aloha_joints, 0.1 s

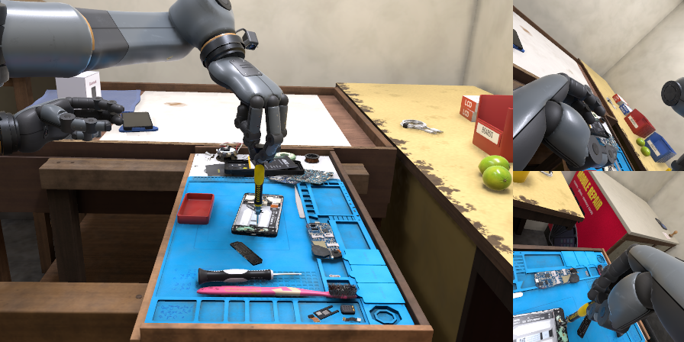R joints 81 23 -71 53 47 -105 111, 727 -154 133, 0 -8 -100, 32 -94 8, 4, tips 16 35 123, 24 55 125, 6 56 124, -14 43 56. L joints 122 13 -128 115 -143 99 60, 540 26 150, 89 -45 -6, -46 -89 -5, 42, tips 17 -17 124, 26 -76 124, 6 -75 124, -13 -41 66. Torso joints 495. Camera 451 -746 353, 39 85 -36, 91 -40 3
[2.133, 0.229, -2.227, 2.008, -2.495, 1.736, 1.054, 0.44, 0.017, -0.017, 0.124, 0.026, -0.076, 0.124, 0.006, -0.075, 0.124, -0.013, -0.041, 0.066, 1.421, 0.403, -1.241, 0.922, 0.817, -1.841, 1.942, 0.04, 0.016, 0.035, 0.123, 0.024, 0.055, 0.125, 0.006, 0.056, 0.124, -0.014, 0.043, 0.056, 0.495]

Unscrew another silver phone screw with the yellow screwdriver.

[2.134, 0.229, -2.227, 2.009, -2.496, 1.735, 1.054, 0.44, 0.017, -0.017, 0.123, 0.027, -0.076, 0.124, 0.006, -0.076, 0.124, -0.013, -0.041, 0.066, 1.509, 0.280, -1.343, 0.665, 0.958, -1.852, 2.018, 0.00, 0.017, 0.045, 0.120, 0.024, 0.050, 0.123, 0.006, 0.050, 0.122, -0.013, 0.043, 0.056, 0.495]
